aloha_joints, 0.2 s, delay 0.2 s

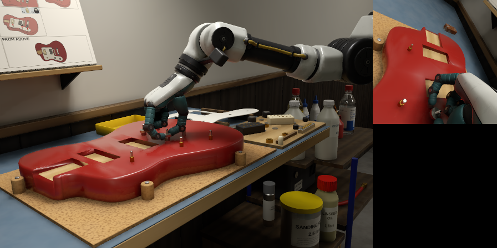R joints 34 1 72 4 -69 -6, 626 -225 53, 0 0 -100, 100 9 0, 4, tips 7 33 107, 29 59 108, 7 45 69, -10 41 63, -22 41 56. Torso joints 442. Base. Camera 736 478 258, -21 -95 -24, -97 22 -4
[0.601, 0.011, 1.249, 0.070, -1.205, -0.101, 0.04, 0.007, 0.033, 0.107, 0.029, 0.059, 0.108, 0.007, 0.045, 0.069, -0.010, 0.041, 0.063, -0.022, 0.041, 0.056, 0.442, 0.000, 0.000, 0.000]

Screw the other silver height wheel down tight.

[0.603, 0.013, 1.245, 0.072, -1.203, -0.103, 0.00, 0.013, 0.039, 0.104, 0.024, 0.051, 0.105, 0.007, 0.045, 0.069, -0.010, 0.041, 0.062, -0.021, 0.041, 0.056, 0.442, 0.000, 0.000, 0.000]
